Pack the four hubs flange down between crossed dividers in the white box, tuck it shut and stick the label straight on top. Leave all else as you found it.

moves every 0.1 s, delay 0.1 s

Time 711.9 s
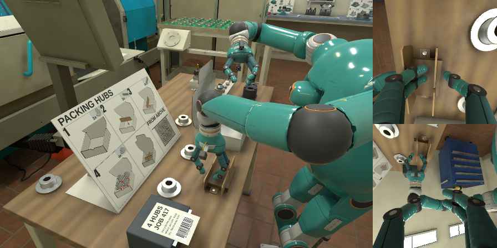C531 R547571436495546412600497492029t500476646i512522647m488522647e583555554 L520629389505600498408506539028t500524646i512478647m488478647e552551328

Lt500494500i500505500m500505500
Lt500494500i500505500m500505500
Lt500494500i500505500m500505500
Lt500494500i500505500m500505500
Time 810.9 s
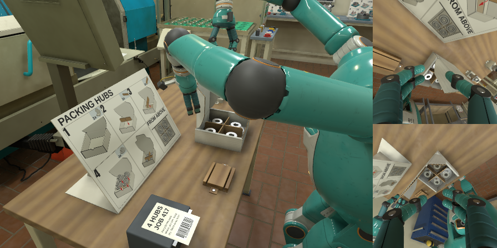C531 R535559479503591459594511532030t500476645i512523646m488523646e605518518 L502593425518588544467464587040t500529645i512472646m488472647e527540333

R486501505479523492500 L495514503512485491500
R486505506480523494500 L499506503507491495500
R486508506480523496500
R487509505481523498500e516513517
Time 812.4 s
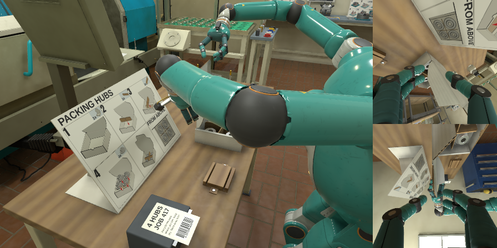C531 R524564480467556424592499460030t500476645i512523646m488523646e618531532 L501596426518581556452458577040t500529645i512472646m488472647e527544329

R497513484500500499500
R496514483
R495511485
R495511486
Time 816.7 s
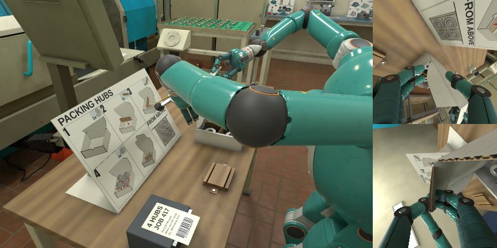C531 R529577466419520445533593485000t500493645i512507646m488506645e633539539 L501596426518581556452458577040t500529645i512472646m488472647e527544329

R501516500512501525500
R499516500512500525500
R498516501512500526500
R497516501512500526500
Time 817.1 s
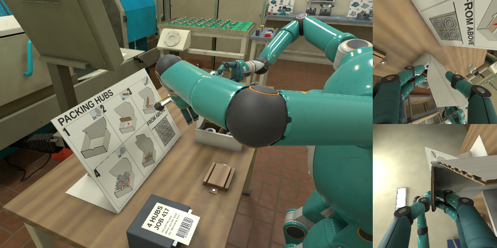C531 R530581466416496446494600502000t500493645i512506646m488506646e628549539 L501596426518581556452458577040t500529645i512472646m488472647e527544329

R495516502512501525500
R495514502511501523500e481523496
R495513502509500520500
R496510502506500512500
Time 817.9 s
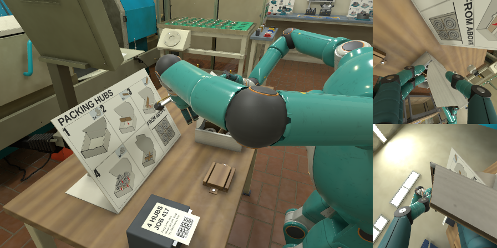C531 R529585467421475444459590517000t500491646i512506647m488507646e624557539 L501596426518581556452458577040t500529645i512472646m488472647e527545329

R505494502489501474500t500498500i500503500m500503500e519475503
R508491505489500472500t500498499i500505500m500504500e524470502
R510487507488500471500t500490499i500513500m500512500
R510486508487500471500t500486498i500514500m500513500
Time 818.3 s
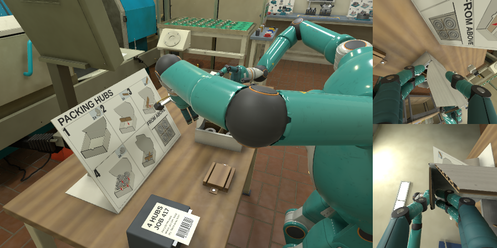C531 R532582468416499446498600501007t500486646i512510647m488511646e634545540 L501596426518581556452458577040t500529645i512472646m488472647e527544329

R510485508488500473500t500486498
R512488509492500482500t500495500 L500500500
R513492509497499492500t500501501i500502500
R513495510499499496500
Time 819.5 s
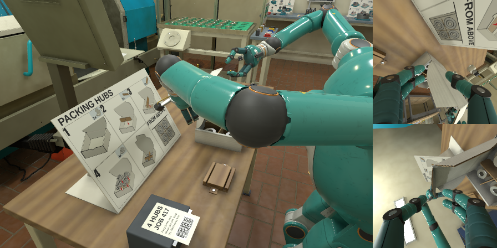C531 R544574477419522445536592484030t500476646i512523647m488523646e655536538 L501596426518581556452458577040t500529645i512472646m488472647e527544329

hold
Re497491497
R500501499501500499500t500498500i500502500m500503501
R505499493511499498500t500495500i500505500m500505501
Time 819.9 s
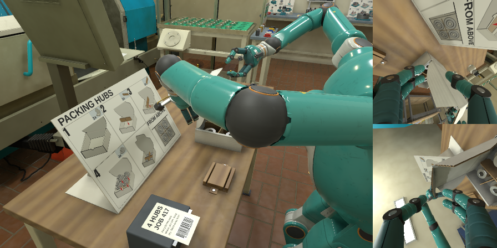C531 R544574477420522445536592484030t500476646i512523647m488523646e654532538 L501596426518581556452458577040t500529645i512472646m488472647e527544329

R511500486522498496500m500505500
R510499491520498496500e504485493
R506500500511499496500e502481493 Le499500500
R503499506507500496500e504488494
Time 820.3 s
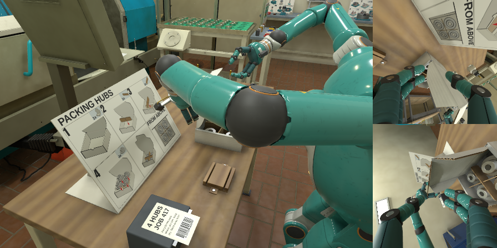C531 R548574474422539450541591508039t500471646i512527647m488527646e656527535 L501596426518581556452458577040t500529645i512472646m488472647e527544329

R503499508506500496500e507497498
R504501508505499496500
R503500507505499496500
R503497507505500497500
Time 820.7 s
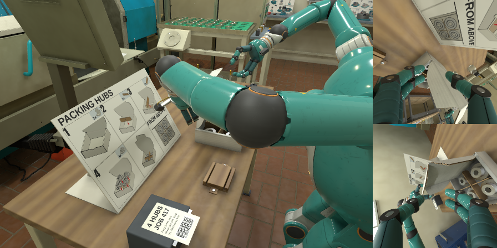C531 R550575477425548454546587516040t500471646i512528647m488528646e659527535 L501597426519581556452458577040t500529645i512472646m488472647e527545329

R503500507505500497500
R503501510505500496500
R501503529506501493500
R498506550506501488500
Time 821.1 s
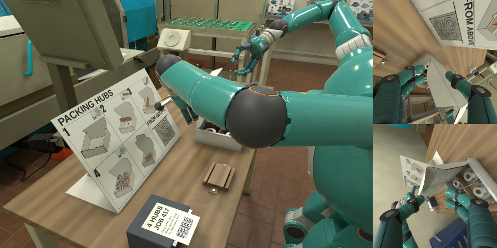C531 R551575482429556458551583523040t500471646i512528647m488528646e661528535 L501596426518581556452458577040t500529645i512472646m488472647e527545329

R491514556503500484500e487500502
R481523549500500482500
R469534530497499479500
R460538510494498476500
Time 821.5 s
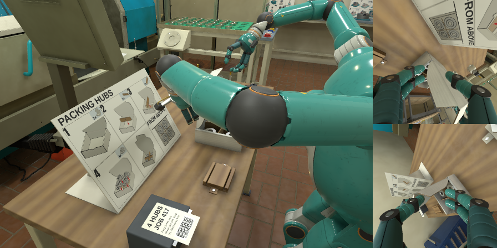C531 R546583504445573460570567524040t500471646i512528647m488528646e647526535 L501596426518581556452458577040t500529645i512472646m488472647e527545329

R464534494492498477500
R474523486491498480500
R486511489494499488500
hold
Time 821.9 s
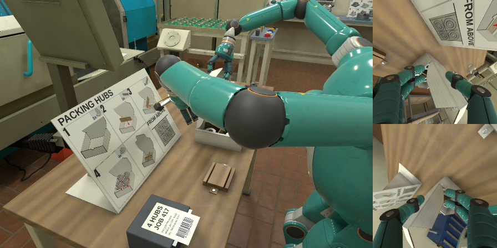C531 R533596501473581448588543521040t500471646i512528647m488528646e620527531 L501596426518581556452458577040t500529645i512472646m488472647e527545329

R500500500500500500500
hold
hold
hold
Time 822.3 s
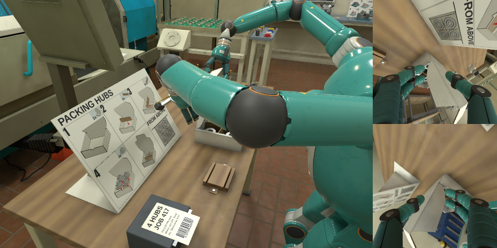C531 R532596501474581447588542521040t500471646i512528647m488528646e619527531 L501596426518581556452458577040t500529645i512472646m488472647e527545329

hold
hold
L505501508
R500500499 L510501515501499500500
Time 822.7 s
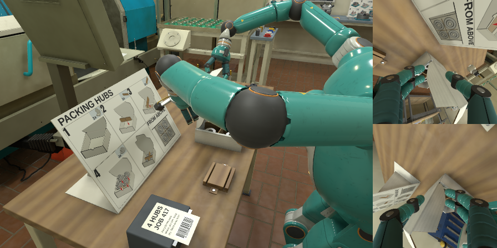C531 R532596501473581448588543521040t500471646i512528647m488528646e620527531 L502596427518581556452458577040t500529645i512472646m488472647e527545329

R497500491500499500500 L512501518e499495508
R494499482500497500500 L513501517
R496499477 L513501516
R500501478 L514501515500499500500
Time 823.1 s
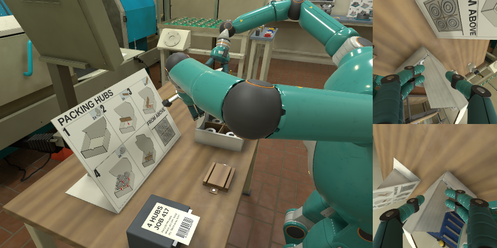C531 R531596495475581447588542523040t500471646i512528647m488528646e617527529 L507597435518581557451457576040t500529645i512472646m488472647e526543333

R505500479 L518499513
R509500480 L521500509
R511501479 L522502507
R512503479 L522503506
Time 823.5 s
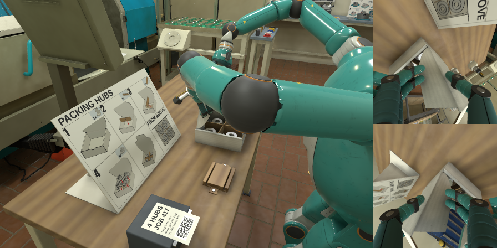C531 R534597485475581447588542523040t500471646i512528647m488528646e618524529 L516597439517581557451457576040t500529645i512472646m488472647e526541335

R513505482e504494499 L522505504
R515507485e506495500 L522508502
R517509487e508497502 L521510499
R517510490 L520510497t500497500i500502500m500503500
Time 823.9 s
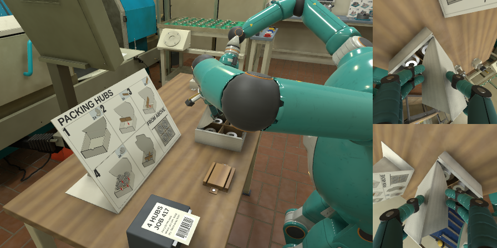C531 R540599478474581447587543523041t500471646i512528647m488530646e621522529 L525600440517581557451457576042t500530645i512472646m488470647e527540334

R517515492m500498501 L519515494t500493499i500505499m500506499
R516515494m500497501 L516515494t500489497i500508498m500510498
R514515495m500496500 L513516494m500509498
R511513496 L511515495t500493499i500503500m500507499
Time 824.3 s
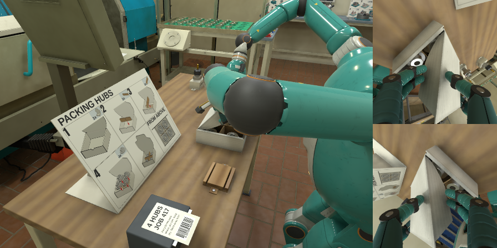C531 R548606476475581447587543523042t500470646i512528647m488530648e624523531 L532606438517580557451457576033t500527644i512479645m488474646e527542332

R508511497m500495499 L509513495t500497500i500499501m500504499
R507510498 L507512495t500498501i500498501m500502500
R507510499m500494499 L506512495t500499500i500497501m500501500
R506510501m500494499 L505511495t500499500m500500499e501500499
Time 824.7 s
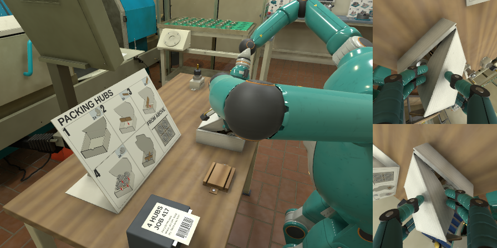C531 R551611475475581447587543523041t500470646i512528647m488529647e625525531 L536611436517580557451457576034t500528645i512478646m488474647e527543331

R507509504m500495498 L503510493t500499500m500500499
R507507506m500495498 L501509490i500498500m500499500
R508509506t500501499 L501510489
R507507505 L501508491t500498499m500501500
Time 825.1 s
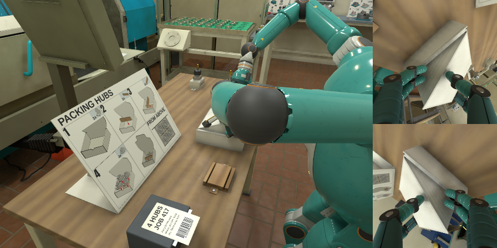C531 R554615477475581447587543523039t500470646i512528647m488525646e627527533 L537615432517580557451457576038t500530646i512476646m488473646e528544328

R504505504m500501501 L500505495t500499499i500496500m500499500
Rt500501500m500503501
Rm500503501 Lt500498500
hold
Rm500502500 L500499499t500499500i500499500m500499500
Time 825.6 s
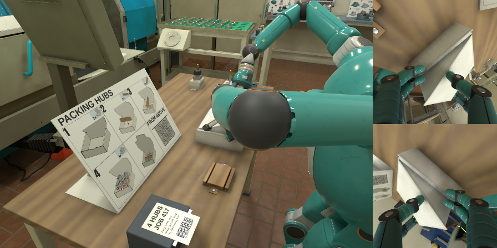C531 R555616478475581447587543523040t500471645i512528647m488527647e628527533 L537616431517580557451457576041t500530645i512472646m488472646e528544327

Rm500501500 L498493494t500499500
L497485491498499500500i500501500m500500501
L501480495492493499500t500496500i500503500m500503500
L507480502486487497500t500499500i500501500m500501500
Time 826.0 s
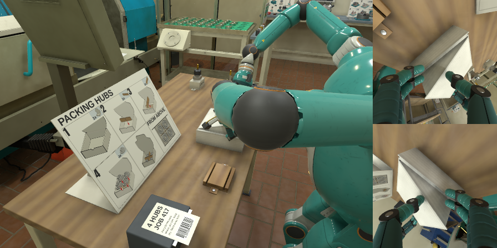C531 R555616478475581447587543523040t500471645i512528647m488528647e628527533 L536611428515583553447462575039t500529645i512472646m488472647e529540326

L512483507484485497500
Rt500501501 L514486509483485498500t500502500i500499500m500499500
L514489508484486499500t500501500
L514492507485486499500e504475538
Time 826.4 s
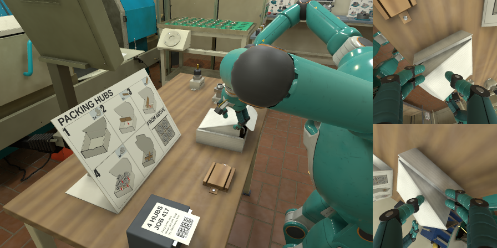C531 R555616478475581447587543523040t500471646i512528647m488528647e628527533 L542604431508594534430481568039t500529645i512473646m488472647e529528340

L516495509485485500500e506475541
L518497513485484501500e507480546
L524498519486483503500
Rt500500499 L528499524487482504500
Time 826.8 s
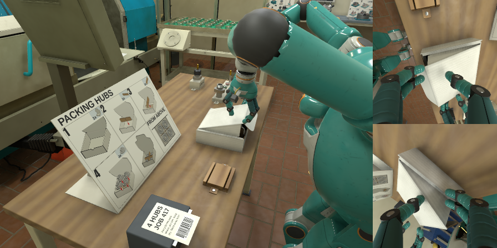C531 R555616478475581447587543523040t500471646i512528647m488528647e628527533 L550603436501599513415493552039t500529645i512472646m488472647e533519360

L524504522491484504500
R500499501t500499499i500501500m500501500 L517509515494487504500
R501491505 L508512507497492503500
R501482508501498500500t500501500i500500499e512499502 L502513503
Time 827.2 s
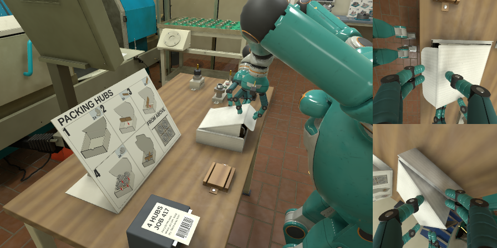C531 R556614479475581447588543523041t500470645i512528647m488528647e629527534 L558606443493600502407493535039t500529645i512472646m488472647e539516378

R491478502506490498500i500499500e492494495 L500509500
R478478492511483496500
R461482483513481495500m500499500
R450491478513482496500
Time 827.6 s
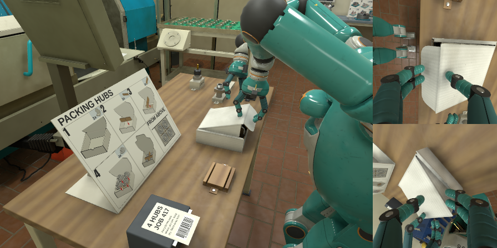C531 R547605477489589455582534547040t500471645i512528647m488529647e616523527 L558608443493600502407493535039t500529645i512472646m488472647e539517379

R446501478512483498500 L499501500
R445508480511484499500i500501500
R445517483511485499500e441519450
R448523484512484500500
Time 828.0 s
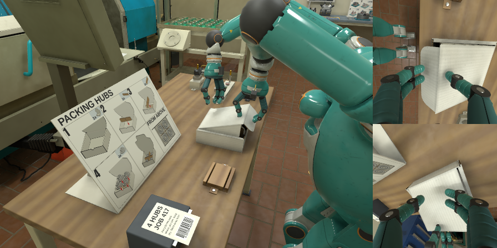C531 R522609469503595470568520571040t500471645i512528647m488528647e588528507 L558608443493600502407493535039t500529645i512472646m488472647e539517379

R459527484514481501500
R471530484515479502500
R488530489514480502500
R501526494511484502500
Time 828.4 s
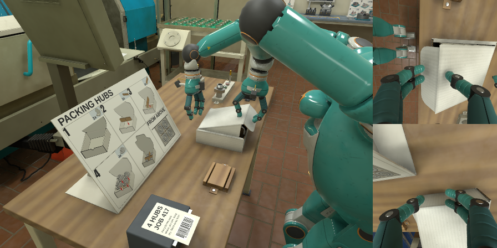C531 R510621463508599492542504590040t500471645i512528647m488528647e573539487 L558608443493600502407493535039t500529645i512472646m488472647e539517379

R503515498506491502500 Lt500501501
hold
hold
hold
hold
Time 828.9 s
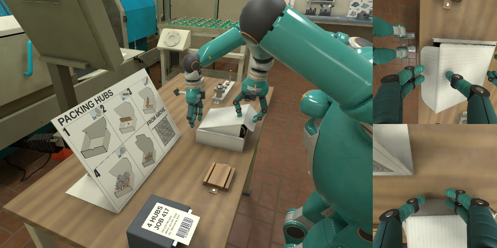C531 R511625462507600498535500594040t500471645i512528647m488528647e572540486 L558608443493600502407493535040t500529646i512472646m488472647e539517379

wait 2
R504503499 L500503500502499506500
R507505498499501500500 L501506500505499513500t500500499
R508504498 L501506501506500516500
R506502499 L501506501506500517500
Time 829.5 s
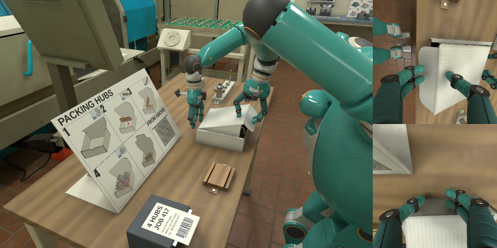C531 R512626462507600497536500593040t500471645i512528647m488528647e573539488 L558610443480598507408479534040t500529645i512472646m488472647e543512382

R503501499 L500506500506500517500e522485520
L498505500505500515500
L494505502503500509500
R500501500 L489506504
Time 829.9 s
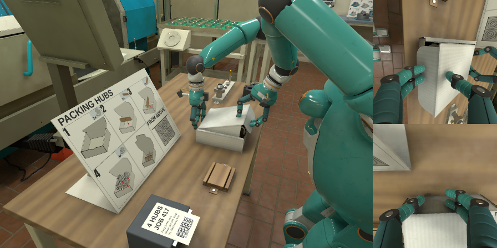C531 R514627462507600497536500593040t500471645i512528647m488528647e574538488 L557612444458590515416456531040t500529645i512472646m488472646e551508390

Rm500501500 L488506504
L490506503
L495507502t500498500i500502500m500503500
L498508500t500495499i500505499m500505499
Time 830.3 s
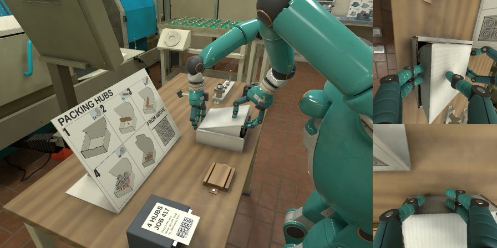C531 R514627461507600497536500593040t500471645i512528647m488528647e574538488 L553614445458589515416455531041t500529645i512471646m488471647e549511390

L501508499
L503507499t500497499i500504499m500504499
L506506498499500497500t500499500i500501500m500501500
L509503497498500493500t500501500i500498500m500498500
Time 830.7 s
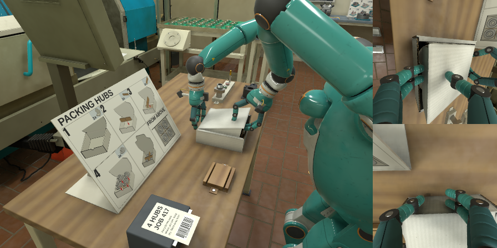C531 R514627462507600497536500593040t500471645i512528647m488528647e573538488 L554617445458589515416455531040t500529645i512472646m488472646e548513391

L510500496497500491500t500501500i500497500m500497500e496499493
L510500496496500489500
L509502497495500486500i500499500
L506505498494500484500
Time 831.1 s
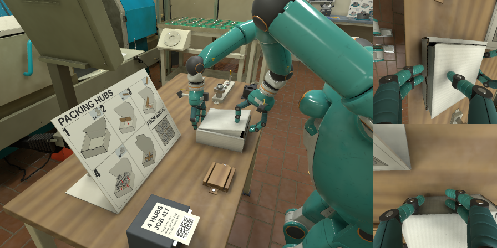C531 R514627462507600497536500593040t500471645i512528647m488528647e574538488 L558618443471595511411470533046t500532645i512469646m488470646e545514387

L503507499495500485500
L503507500496500487500
L502508500497500492500t500497499
L501509499
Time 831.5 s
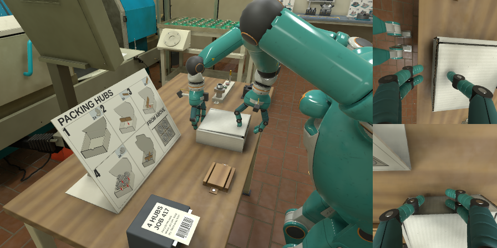C531 R514627461507600497536500593040t500471645i512528647m488528647e574538488 L560620442491600504406491534045t500532645i512469646m488469646e539521384

L501510499t500497500
L501509499
L502509499
Rm500499500
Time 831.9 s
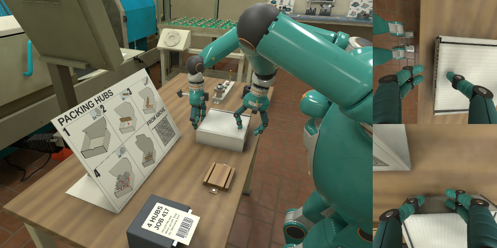C531 R514627461507600497536500593040t500471645i512528647m488528647e574538488 L560622442491600504406490534044t500531644i512469646m488469646e539521385

L501509499t500498501
hold
R499498500t500498500i500501500m500501500 L501507499t500501501i500499500
R495492502 L501499499t500497501i500503500m500504500
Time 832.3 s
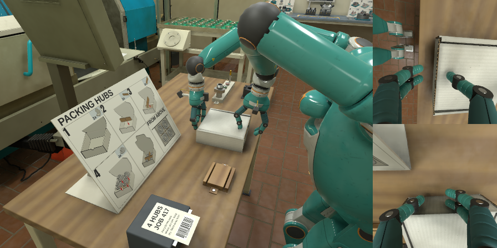C531 R514627461507600497536500593040t500471645i512528647m488528647e573539488 L560622442490599504406489534044t500531644i512469646m488469646e539521385

R492484503m500502500 L500489498t500490499i500509499m500509499
R494473503m500501500 L495475493499501498500t500481495i500514497m500514497
R499465504501500501500 L490467485499500497500t500503501i500498501m500498501e498483471
R513466514501500502500e517469514 L483473472499500496500
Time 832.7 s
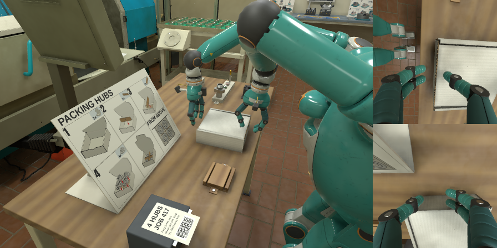C531 R511618463506600497536500593043t500469645i512529647m488529647e575534488 L559614440493600503406492534023t500519642i512479645m488479645e538516377

R527472526501500502500 L477483461498500496500i500492502m500492502
R535480536501500502500 L473489456498500497500
R540489540501500501500 L474494456498500497500
R542491541501500501500 L478495463498500497500
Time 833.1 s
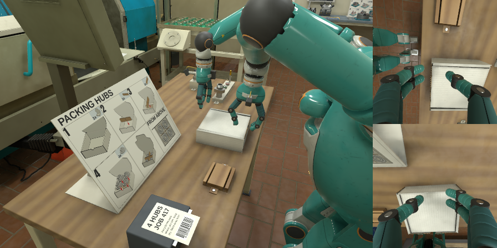C531 R524607475503600499536500593043t500469645i512529647m488529647e589520503 L549607423498600501406498534042t500530646i512471647m488471647e535515354

R541492540501500502500e542482534 L483497472498500497500
R535495534e537487526 L491499486499500498500
R526497526501500501500e528493519 L497500496
R514498515e516495509
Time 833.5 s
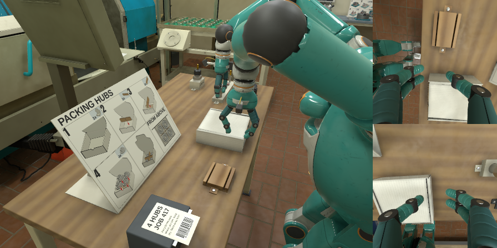C531 R541604491500600500536500593043t500469645i512529647m488529647e606514515 L543606413502600500406502534042t500531646i512471647m488471647e534517345

Re504500503
hold
hold
hold
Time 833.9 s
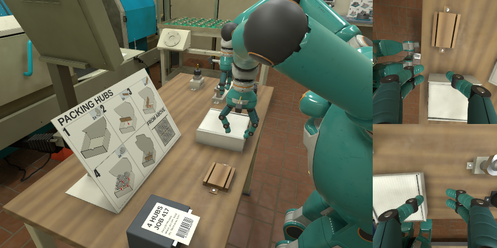C531 R543604493499600500536500593043t500469645i512529647m488529647e607514516 L543606413502600499406502534042t500531646i512471647m488471647e534517345

hold
B496500504
B485501517
R501499499 B469501535
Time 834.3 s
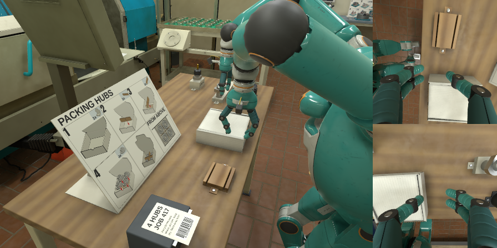C531 R542604491500600500534500594043t500469645i512529647m488529647e607514514 L544606410502600499405502532042t500531646i512471647m488471647e538517342

B455500550
B447500559
B445500562
B450500557
